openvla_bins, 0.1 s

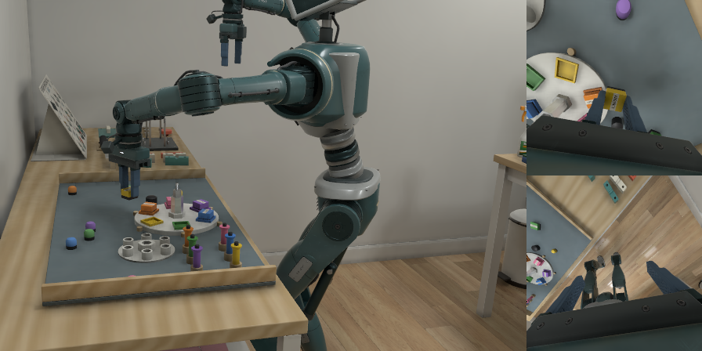R -105 -378 1960, -4 96 27, 31 -24 92, 110. L -352 39 1561, -4 96 27, -79 -20 58, 31. Base. Camera 557, 4 -96 -27

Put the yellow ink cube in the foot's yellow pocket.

128 128 128 128 128 128 255 141 132 115 127 132 129 50 128 128 128
